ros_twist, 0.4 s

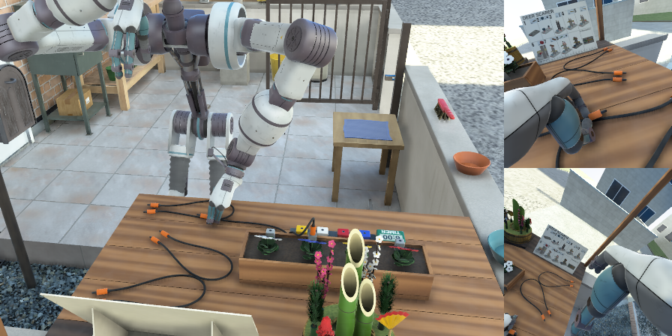R 597 70 566, 1 0 -100, 100 0 1, 119, tips 21 -14 152, 30 130 154, 6 130 155. L 495 210 1, 4 -33 -94, -100 -8 -1, 0, tips 25 -44 132, 28 -67 134, 9 -54 81. Camera 1709 598 926, -85 -17 -50, -19 98 -2

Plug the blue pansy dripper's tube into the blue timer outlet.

right_twist: {linear: {x: 0.000, y: 0.000, z: 0.000}, angular: {x: 0.00, y: 0.00, z: 0.00}}
right_gripper: {position: 0.119}
right_thumb: {thumb_x: 0.000, thumb_y: 0.000, thumb_z: 0.000}
right_index: {index_x: 0.000, index_y: 0.000, index_z: 0.000}
right_middle: {middle_x: 0.000, middle_y: 0.000, middle_z: 0.000}
left_twist: {linear: {x: 0.009, y: -0.007, z: 0.013}, angular: {x: 0.00, y: 0.00, z: 0.07}}
left_gripper: {position: 0.010}
left_thumb: {thumb_x: -0.003, thumb_y: 0.034, thumb_z: 0.010}
left_index: {index_x: -0.008, index_y: -0.044, index_z: 0.010}
left_middle: {middle_x: 0.000, middle_y: -0.002, middle_z: 0.026}
